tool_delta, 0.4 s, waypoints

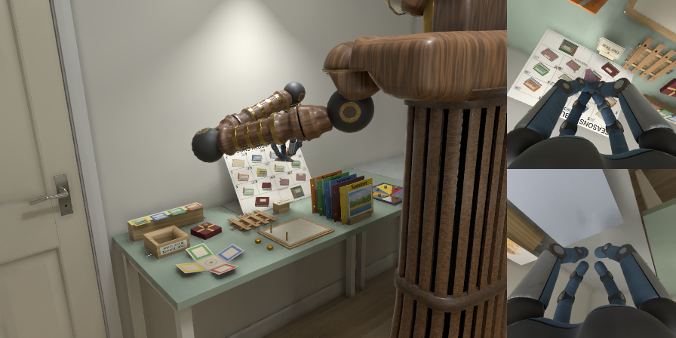R 965 497 1821, 22 91 36, -76 -8 64, 24, tips 0 -22 179, 22 0 179, 0 22 179, -22 0 179. L 112 393 1619, -11 92 39, 21 40 -89, 8, tips 0 14 178, 14 0 179, 0 -14 179, -14 0 178. Camera 646, -1 27 96, 100 5 0

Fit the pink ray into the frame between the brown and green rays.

R500500500500500500501i500500500m500500500r500500500 L647507494498513456492t500487492i478500487m500521487r520499488
